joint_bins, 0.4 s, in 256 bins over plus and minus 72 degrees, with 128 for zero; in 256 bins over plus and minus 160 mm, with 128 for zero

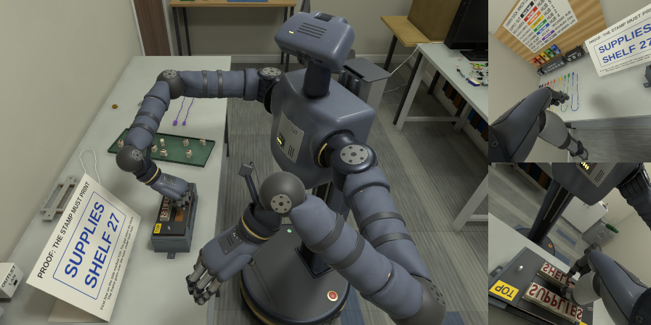R joints 96 20 -105 78 136 -84 -103, 470 -36 921, 0 2 -100, -89 45 1, 7, tips 16 32 124, 15 62 125, 7 45 62, -10 43 56, -22 41 51. L joints 74 73 -38 120 79 -98 40, 461 338 1114, 0 0 -100, -100 0 0, 96, tips 15 12 123, 21 -106 124, 4 -106 125, -12 -107 122, -28 -104 102. Torso joints 644. Base. Camera 550 642 1690, -30 -68 -67, -91 41 0

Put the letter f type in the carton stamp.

128 128 128 128 128 128 128 33 127 119 130 127 136 130 128 128 128 128 128 128 128 128 128 128 128 128 128 128 128 128 255 128 128 128 128 128 128 128 128 128 128 128 128 128 128 128 128 128 128 128
